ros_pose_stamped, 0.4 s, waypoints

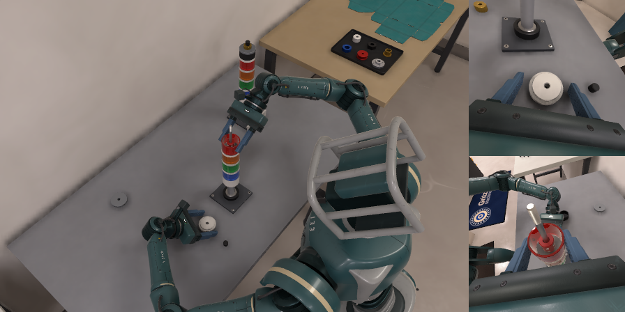R 468 -39 292, 0 82 -58, 100 0 0, 55. L 453 104 15, -28 -77 -57, -94 34 0, 80. Base. Camera -38 552 1239, 39 -47 -79, -77 -64 0
right_pose: {position: {x: 0.4682, y: -0.0393, z: 0.2922}, orientation: {x: -0.626, y: -0.629, z: -0.325, w: 0.326}}
right_gripper: {position: 0.0548}
left_pose: {position: {x: 0.4533, y: 0.1044, z: 0.0154}, orientation: {x: 0.511, y: -0.725, z: 0.264, w: 0.379}}
left_gripper: {position: 0.0801}
base: {forward: 0.0000, left: 0.0000, turn_left: 0.000}

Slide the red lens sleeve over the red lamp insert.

right_pose: {position: {x: 0.4682, y: -0.0393, z: 0.2921}, orientation: {x: -0.629, y: -0.626, z: -0.328, w: 0.324}}
right_gripper: {position: 0.0668}
left_pose: {position: {x: 0.4533, y: 0.1047, z: 0.0161}, orientation: {x: 0.513, y: -0.723, z: 0.267, w: 0.378}}
left_gripper: {position: 0.0521}
base: {forward: -0.0001, left: 0.0003, turn_left: 0.000}
